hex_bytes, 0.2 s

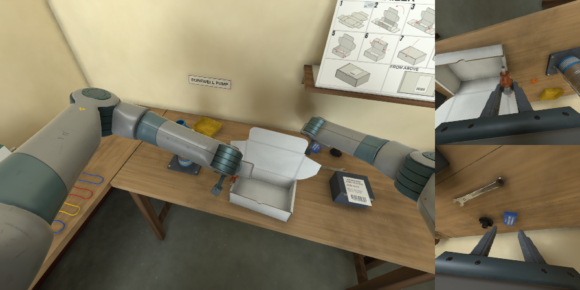R 486 654 673, 48 73 48, -71 0 71, 60. L 73 593 456, 20 83 52, -93 -1 37, 32. Base. Camera 727, 0 71 71, 100 0 0

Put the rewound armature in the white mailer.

7FF7FD80280080080087780E66390B800800800D3A800800800
